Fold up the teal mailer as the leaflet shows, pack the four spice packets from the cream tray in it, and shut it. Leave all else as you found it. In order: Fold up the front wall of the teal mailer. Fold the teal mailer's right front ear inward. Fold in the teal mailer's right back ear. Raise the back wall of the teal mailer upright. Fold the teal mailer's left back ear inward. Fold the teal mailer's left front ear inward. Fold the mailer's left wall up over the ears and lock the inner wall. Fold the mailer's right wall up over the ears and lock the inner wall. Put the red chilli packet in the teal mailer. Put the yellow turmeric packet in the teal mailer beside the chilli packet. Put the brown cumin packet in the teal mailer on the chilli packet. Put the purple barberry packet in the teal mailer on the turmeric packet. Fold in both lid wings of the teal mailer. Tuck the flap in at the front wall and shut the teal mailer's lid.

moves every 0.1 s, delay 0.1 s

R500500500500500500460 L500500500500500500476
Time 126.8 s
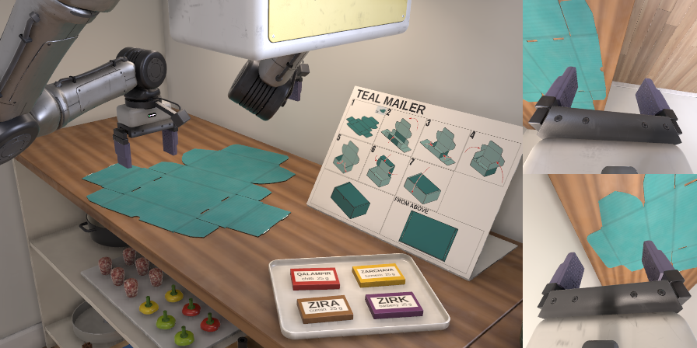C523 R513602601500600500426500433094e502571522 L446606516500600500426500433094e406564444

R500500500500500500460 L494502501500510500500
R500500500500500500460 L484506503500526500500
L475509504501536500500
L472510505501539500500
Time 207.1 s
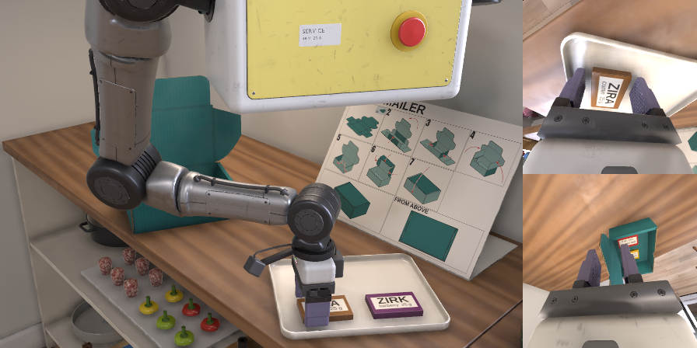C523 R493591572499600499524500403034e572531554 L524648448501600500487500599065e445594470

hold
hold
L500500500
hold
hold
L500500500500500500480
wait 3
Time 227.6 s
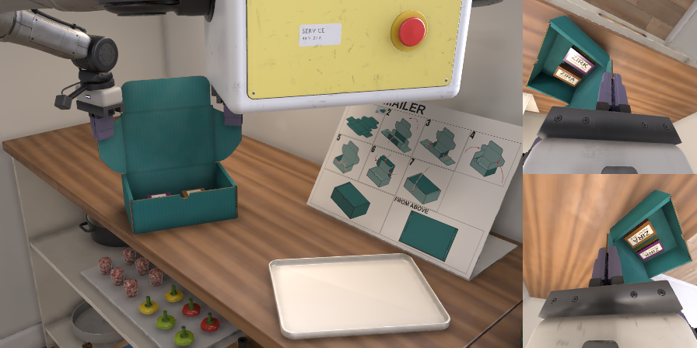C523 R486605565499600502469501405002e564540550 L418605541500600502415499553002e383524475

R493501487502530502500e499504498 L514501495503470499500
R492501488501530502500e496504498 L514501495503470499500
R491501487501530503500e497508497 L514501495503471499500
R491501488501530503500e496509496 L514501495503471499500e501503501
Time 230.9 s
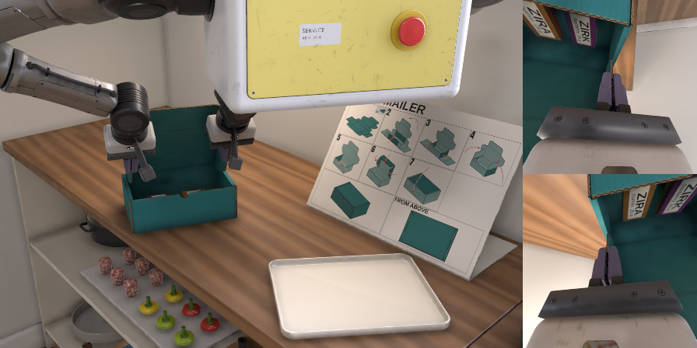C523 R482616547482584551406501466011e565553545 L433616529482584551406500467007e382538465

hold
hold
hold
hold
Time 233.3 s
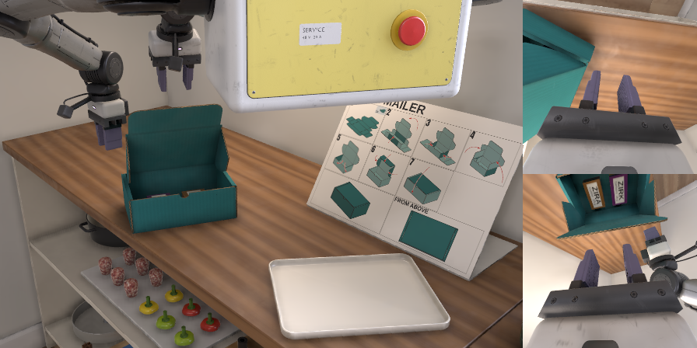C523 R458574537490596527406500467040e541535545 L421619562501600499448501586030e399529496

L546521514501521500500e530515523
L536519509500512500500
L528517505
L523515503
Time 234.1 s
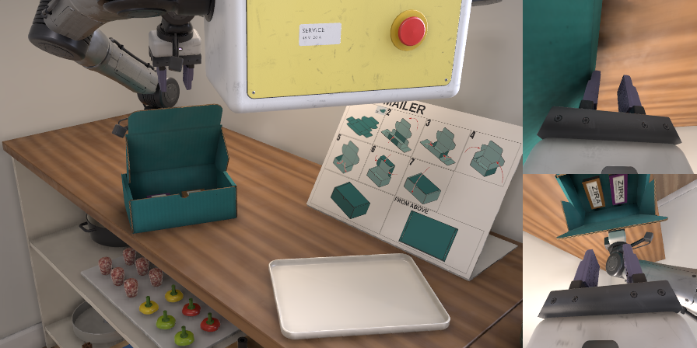C523 R458574537490596527406500467040e541535545 L445633568500600499466501594030e417541507

hold
L500500500
hold
R500502500
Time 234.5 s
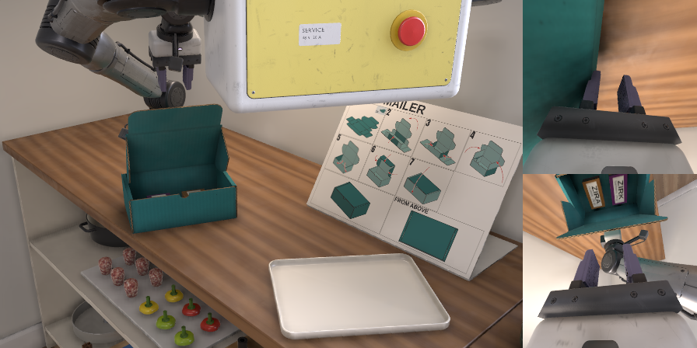C523 R458574537490596527406500467040e541535545 L447634568500600500466501594030e418541507

R500510502503500501500 L501500501500501500500
R499518502506501502500
R500522499505501502500e501508498 L501500501501501500500
R502521493504501501500 L501500500
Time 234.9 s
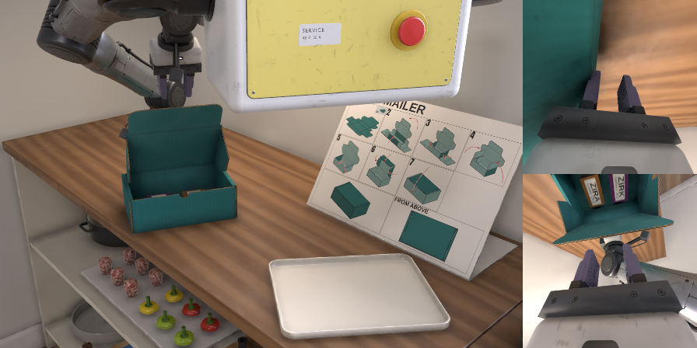C523 R458581537489594533405500468040e541537544 L447634568500600500467500594030e418541507

R504518488504501502500 L500500500502501500500
R505516484505500502500 L500500500
R505516484507500502500 L500500500501500501500
R505517485510500503500
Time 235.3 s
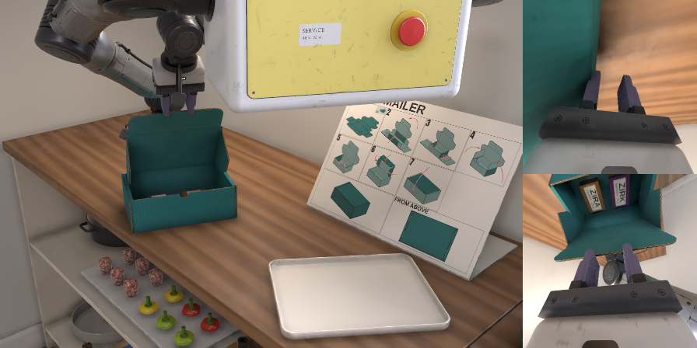C523 R459587531486591540405499468040e542541543 L447634568500600502468498595030e418541507

R505518486511500504500 L500499500501500500500
R505519486512500504500 L500499500501500500500
R504520489513500504500 L500499500503500501500e498494501
R503522492513500504500 L500499500506500502500
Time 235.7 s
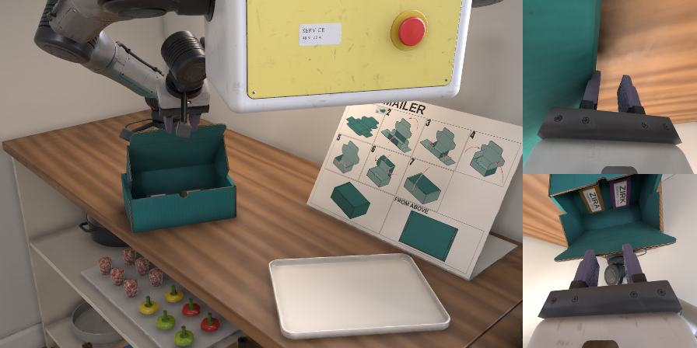C523 R461594525481582554405499469040e540546540 L447633569499600505467495594029e417540507

R502523494514500504500e493510492 L500498499507500503500
R502524496514500504500e492510491 L500499498507500502500
R501525500513500504500e494511491 L501499498506500502500
R500526504511500503500e495512491 L501499498506500502500
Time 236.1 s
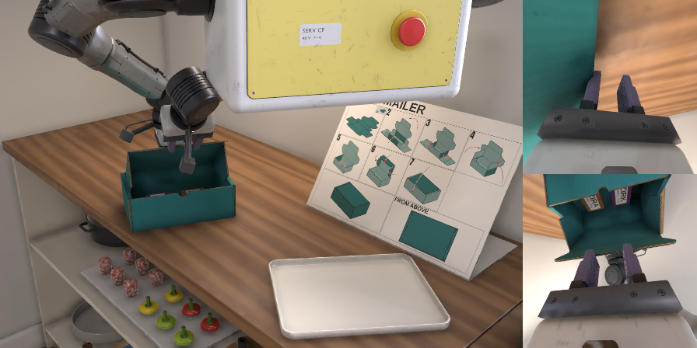C523 R462602521477569568405499468040e537550537 L447633569495599515468484593029e415538507

R499526506511500503500e495512491 L501499498507500502500
R499525505511500503500e495512490 L501498498507500502500
R499524506508500502500e496511491 L501499497507500502500
R498522510506500502500 L501498498507500503500
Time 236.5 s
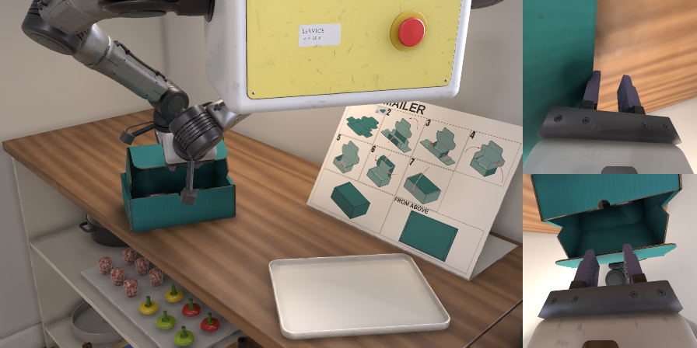C523 R462612523474558577405499468040e535555533 L447632569492596525469473591029e413536506

R497521512504500501500 L501498499509500503500
R497521511e503514492 L501498499510500503500
R497520508497500499500e508517493 L501498498513500504500
R499518505493500498500e509514495 L500497498515500505500
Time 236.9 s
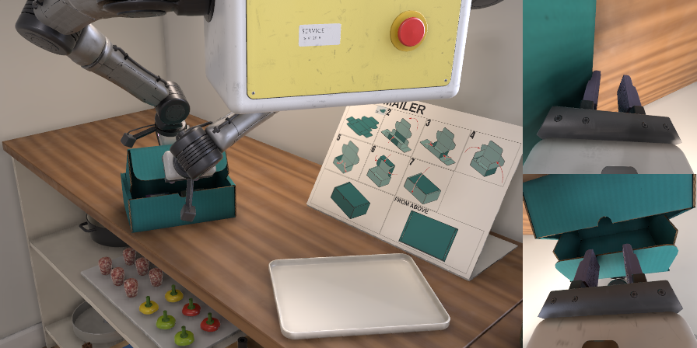C523 R461621527473557578405499468040e537561530 L447631569487591539471459586029e411537504

R500518502489500496500e507508498 L501497498517500506500
R501519500487500496500e505505499 L501497498518500506500
R501520497487500496500e504505498 L501498497519500506500
R502518496489500496500e502505497 L501497498518500505500
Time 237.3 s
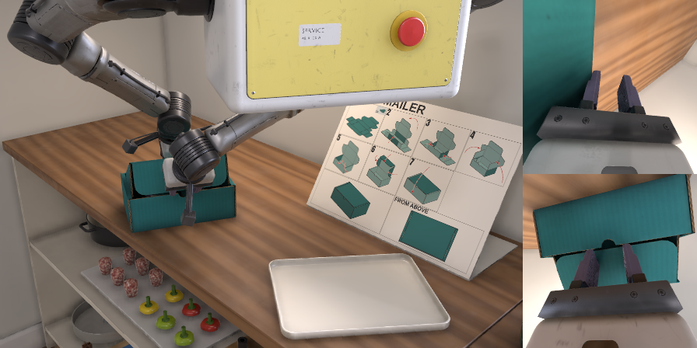C523 R461629527477570567405499468040e539564529 L447629569479577560475437573030e408541500

R501511497493500497500 L501499497511500503500
L501500498
R500500501
L501501499501500500500
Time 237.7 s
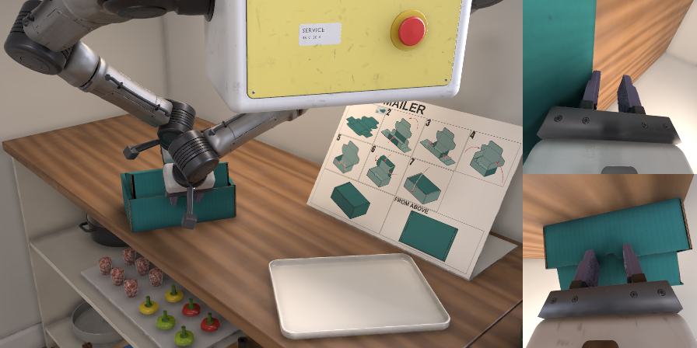C523 R461631525478575563405500468040e539565528 L447628569477571567477429567030e408544499

hold
hold
R506493491500501500540 L501501499502500501500
R512487480 L501501498504500501500
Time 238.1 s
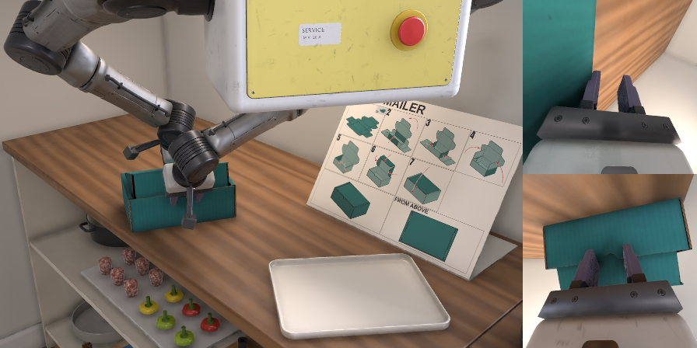C523 R462631525479575563405500469040e540565528 L447628569477570568477429566030e408544498

R516484472e506499504 L501501498506500502500
R518484474500500500500 L501501498508500503500
R520482481 L501500497511500504500
R524482487 L501499497514500504500e502512496
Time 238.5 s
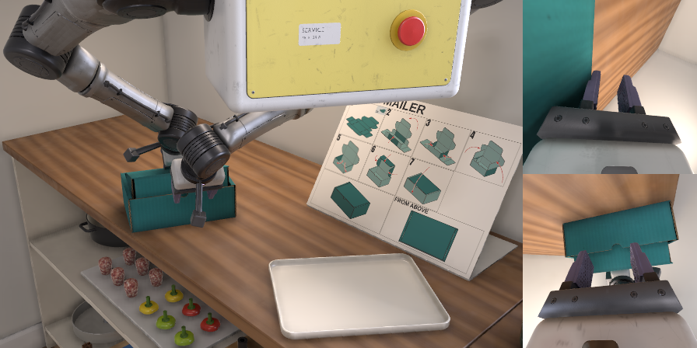C523 R469624515478575563405499468069e543565530 L447627569475562574480421559030e408547497

R527482494 L501499497515500505500
R529481497e519492514 L501499497515500505500
R530480499e520490515 L501499497514500504500
R528483499e519491513 L501499497513500504500
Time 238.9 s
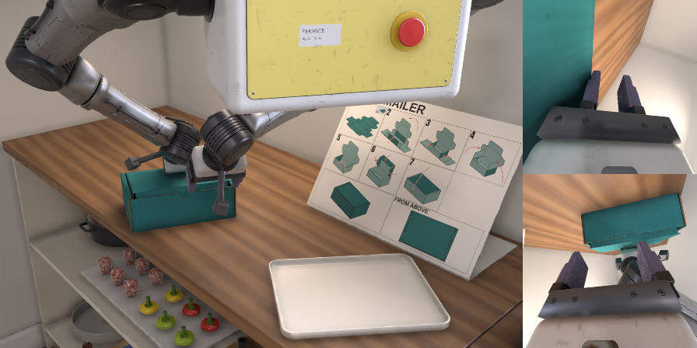C523 R481615513478575563405499468080e551562536 L447626568472545585485410542030e409551495

R518490500 L501500497510500504500
R507496500 L501500497508500503500
hold
hold
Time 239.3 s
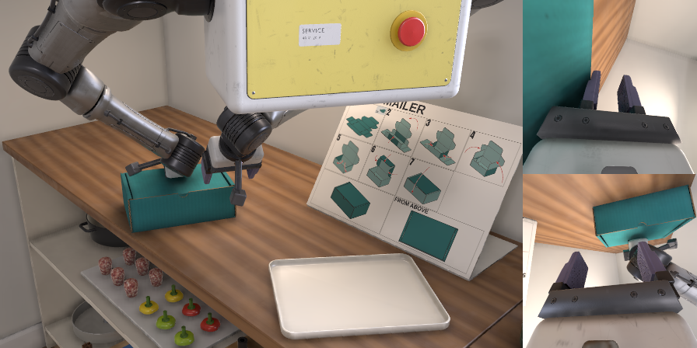C523 R485613513479575563405499469080e554561538 L448625568470534589489406532030e410554494

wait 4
R501500498
hold
hold
hold
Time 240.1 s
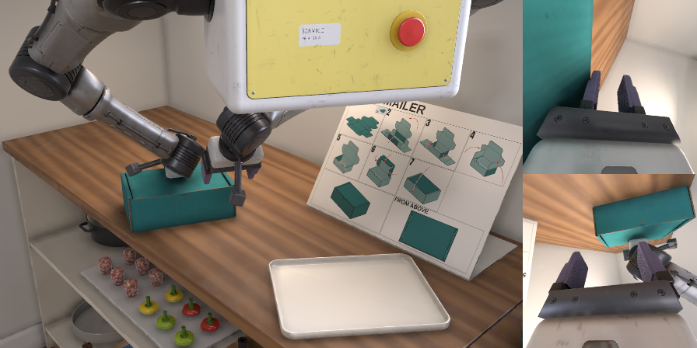C523 R485613513479575563405499469080e554561538 L448625568470534589489406533030e410554494

L499493500494499498540
L499481501487499496500
L498467504484500495500e482463505
R499500501 L499461504483501494500e481456505
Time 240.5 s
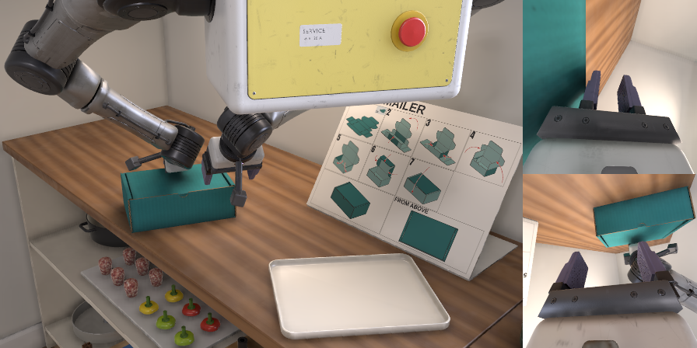C523 R485613512479575563405499469080e554561538 L447620568471546584485411543030e405546495

L499455503483500494500e483453505
L500456501484500495500
L500471501490500497500
L500489501496500498500
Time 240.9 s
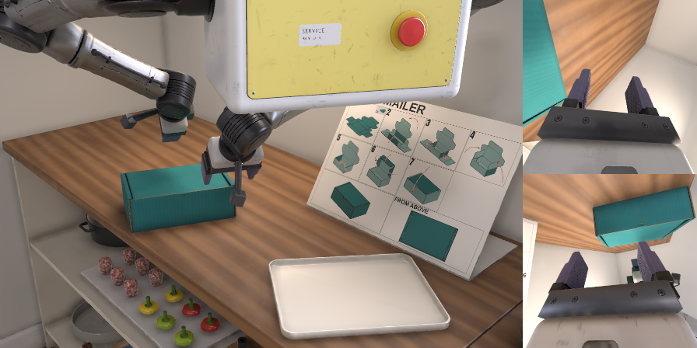C523 R485613513479575563405499469080e554561538 L447602569476566572479424562066e400530497

hold
L500500500
hold
hold
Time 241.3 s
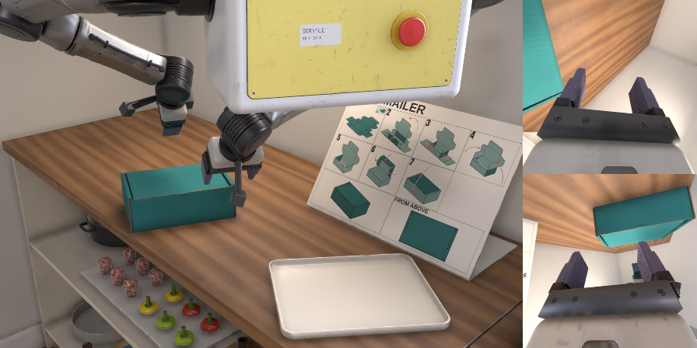C523 R485613513479575563405499469080e554561538 L447602569477567570478426563070e400529496

hold
L499501500
hold
hold
hold
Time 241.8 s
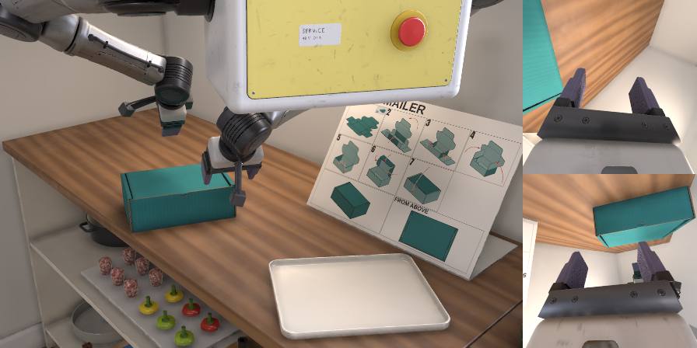C523 R485613513479575563405499469080e554561538 L447602569476567570478426563070e399529496

hold
hold
hold
hold
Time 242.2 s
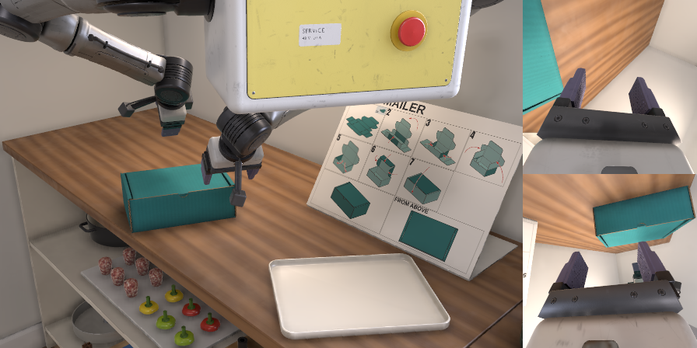C523 R485613513479575563405499469080e554561538 L447602569476567570478426563070e399529496

hold
hold
hold
hold
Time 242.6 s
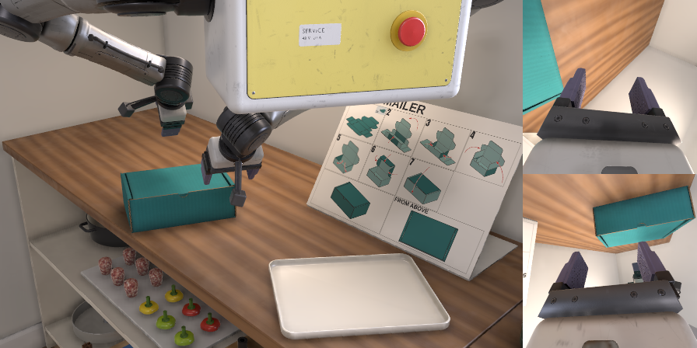C523 R485613513479575563405499469080e554561538 L447602569476567570478426563070e399529496

done
